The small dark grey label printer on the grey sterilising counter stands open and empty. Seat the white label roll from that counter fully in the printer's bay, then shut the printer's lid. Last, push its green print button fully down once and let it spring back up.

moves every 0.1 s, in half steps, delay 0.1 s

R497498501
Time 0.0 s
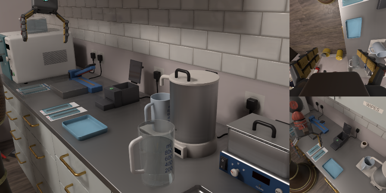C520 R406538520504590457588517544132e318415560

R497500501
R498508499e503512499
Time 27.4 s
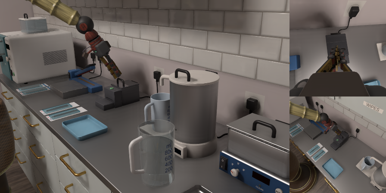C520 R463591591546588512551485415000e339480572

R484502477
R477508462501500498500
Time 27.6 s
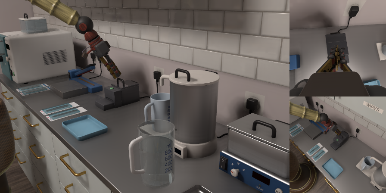C520 R462591590546588512551485415000e339479572

R475512458502500497500
R480524466
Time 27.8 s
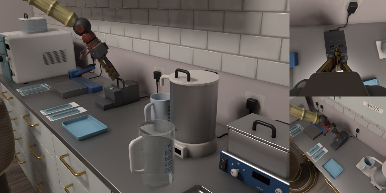C520 R460593587546588512551485415000e337479570

R490534483
R496534495
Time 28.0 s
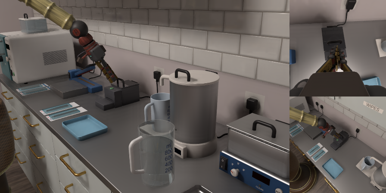C520 R458596584547587513551485415000e336479569

R498526499
R497518498
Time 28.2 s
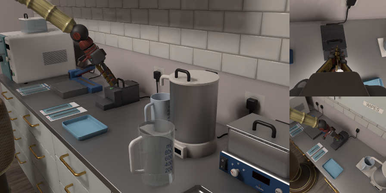C520 R458599584547587513551485415000e338480569

R497514498
R497508498
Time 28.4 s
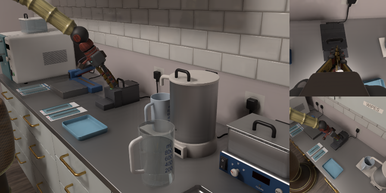C520 R458601584547587513551485415000e339481569

R497506498
hold
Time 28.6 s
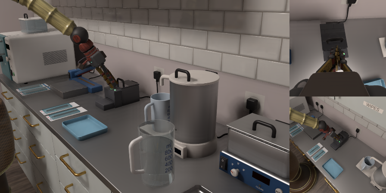C520 R458601584547587513551485415000e339481569

hold
R497492498
R495476497500500500540
R491452496500500500540
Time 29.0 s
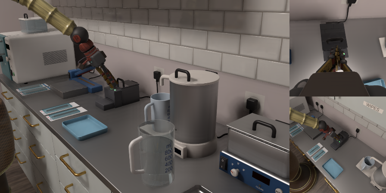C520 R458601584547587513551485415000e339481569

R482434497500500500540
R463430497499500502540
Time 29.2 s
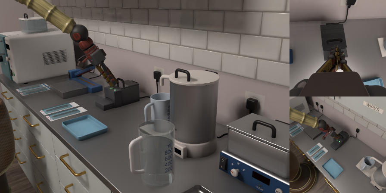C520 R458598583547587513551485415000e337480569

R444440493499500502540
R432446492499500502540
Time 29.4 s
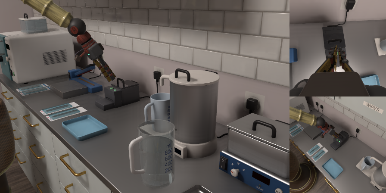C520 R455591583547588513551485415009e332476568

R431448491499500502540
R432448492501500503540
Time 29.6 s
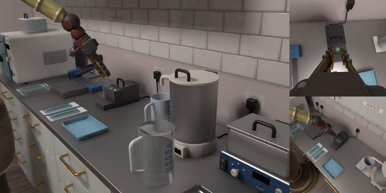C520 R448585582546588512551485415026e325472568

R432450492499500504540
R432450492499500504540
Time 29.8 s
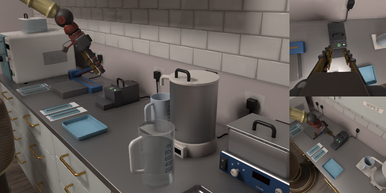C520 R441580582546588512551485415044e318469567

R434452493501500503540
R446460494501500503540
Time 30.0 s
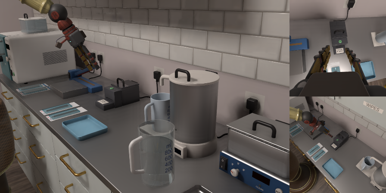C520 R435576581545589512551485415062e310467567

R462470495499500502540
R482484497499500502540
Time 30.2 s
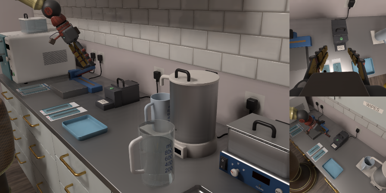C520 R429571580545589512551486415080e304465566

R494494498499500502540
R499498497502500501534
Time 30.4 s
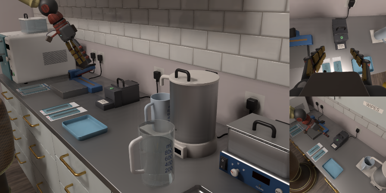C520 R427570580545589511551485415098e301464566

hold
hold
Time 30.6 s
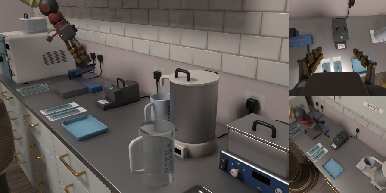C520 R427570580544589512551486415115e302464566

hold
hold
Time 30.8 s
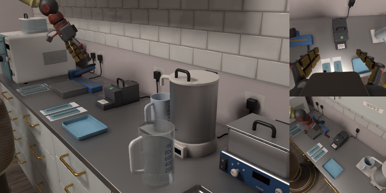C520 R427570580544589512551486415132e302464566

hold
hold
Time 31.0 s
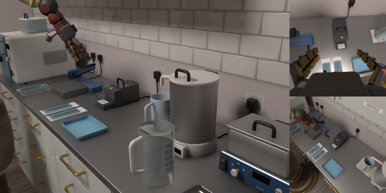C520 R427570580544589512551486415132e302464566

hold
hold
